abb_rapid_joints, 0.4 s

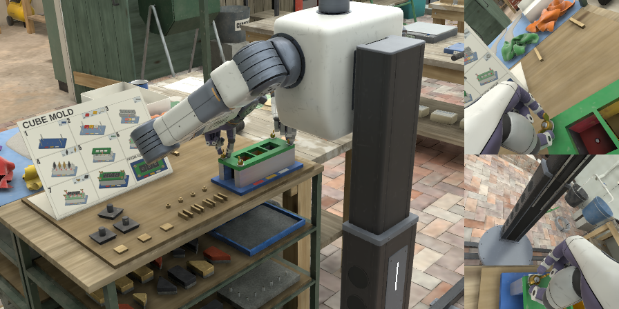R joints 40 46 -57 103 94 -99 -99, 372 -193 117, 0 0 -100, -86 50 0, 10, tips 15 29 125, 15 64 125, 6 44 75, -10 40 66, -21 39 59. L joints 50 25 -84 116 16 -94 87, 449 20 117, 0 0 -100, -100 -4 0, 10, tips 15 -29 124, 15 -65 126, 7 -44 74, -10 -40 66, -21 -39 60. Torso joints 818. Base. Camera -837 1092 861, 69 -59 -41, -67 -75 -4
T_ROB_R: MoveAbsJ [40.4,45.5,-56.7,103.3,93.7,-98.9,-98.9], vmax, fine, tool0;
T_ROB_R: g_MoveTo 9.7;
T_ROB_R: Set_thumb [15.0,29.1,124.5];
T_ROB_R: Set_index [15.1,63.6,125.1];
T_ROB_R: Set_middle [6.1,44.0,74.7];
T_ROB_R: Set_ring [-9.8,40.0,66.1];
T_ROB_R: Set_little [-21.3,39.2,59.4];
T_ROB_L: MoveAbsJ [50.3,24.8,-84.2,116.1,15.7,-94.0,87.3], vmax, fine, tool0;
T_ROB_L: g_MoveTo 10.3;
T_ROB_L: Set_thumb [15.0,-29.1,124.5];
T_ROB_L: Set_index [15.4,-65.0,125.6];
T_ROB_L: Set_middle [6.7,-43.8,73.8];
T_ROB_L: Set_ring [-9.7,-39.8,66.3];
T_ROB_L: Set_little [-20.8,-39.0,59.5];
Set_torso [817.6];
Set_base [0.0,0.0,0.0];

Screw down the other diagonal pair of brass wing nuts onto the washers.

T_ROB_R: MoveAbsJ [30.9,54.2,-48.8,110.4,93.4,-79.2,-74.5], vmax, fine, tool0;
T_ROB_R: g_MoveTo 0.0;
T_ROB_R: Set_thumb [18.0,57.6,114.1];
T_ROB_R: Set_index [20.2,37.3,115.0];
T_ROB_R: Set_middle [6.2,43.2,70.7];
T_ROB_R: Set_ring [-9.7,40.1,62.6];
T_ROB_R: Set_little [-21.4,39.2,56.1];
T_ROB_L: MoveAbsJ [56.9,35.2,-88.5,117.7,26.7,-65.0,59.1], vmax, fine, tool0;
T_ROB_L: g_MoveTo 0.0;
T_ROB_L: Set_thumb [18.3,-57.2,114.0];
T_ROB_L: Set_index [20.2,-37.8,114.4];
T_ROB_L: Set_middle [6.5,-43.8,70.3];
T_ROB_L: Set_ring [-9.6,-40.5,62.7];
T_ROB_L: Set_little [-21.3,-39.0,57.1];
Set_base [0.0,0.1,0.0];
